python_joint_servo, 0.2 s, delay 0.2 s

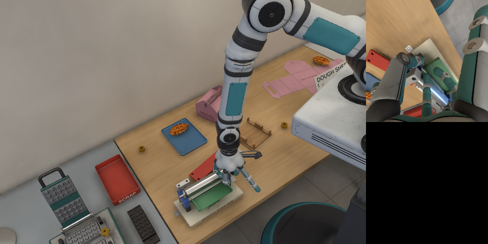R joints -48 51 120 -3 10 -26, 330 298 878, 0 -2 -100, 23 97 -2, 31, tips 0 -23 146, 111 -36 131, 14 19 146, -14 19 146, -113 -36 129. Torso joints 866. Base. Camera -137 824 1846, 58 -44 -69, -69 -71 -13
arm.servo_j([-0.838, 0.893, 2.088, -0.044, 0.172, -0.453])
arm.gripper.move(0.031)
arm.move_thumb(0.000, -0.023, 0.146)
arm.move_index(0.111, -0.036, 0.131)
arm.move_middle(0.014, 0.019, 0.146)
arm.move_ring(-0.014, 0.019, 0.146)
arm.move_little(-0.113, -0.036, 0.129)
torso.move(0.866)
base.move(0.000, 0.000, 0.000)

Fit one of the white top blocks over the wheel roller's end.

arm.servo_j([-0.830, 0.894, 2.083, -0.043, 0.175, -0.462])
arm.move_index(0.113, -0.037, 0.129)
arm.move_ring(-0.014, 0.019, 0.147)
arm.move_little(-0.113, -0.037, 0.130)
